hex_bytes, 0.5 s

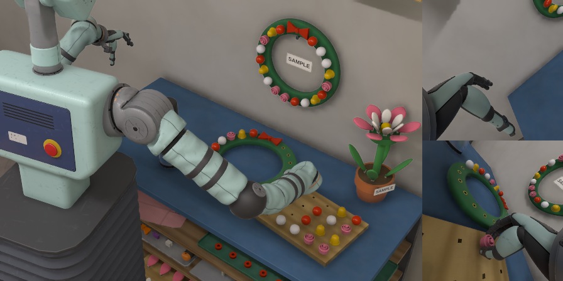R 238 1294 1355, 7 99 13, -17 -11 98, 24, tips 13 19 105, 20 56 105, 6 56 106. L -293 1051 1757, 14 97 22, -53 26 -81, 81, tips 13 10 103, 18 -89 104, 3 -90 105. Base. Camera 2021, 0 63 78, 100 0 0

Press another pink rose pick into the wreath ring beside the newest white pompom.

7E682B71380380181CF6681B9177A47F07937D77F47917C9800800800800800800000800800800800800800800800800800800800
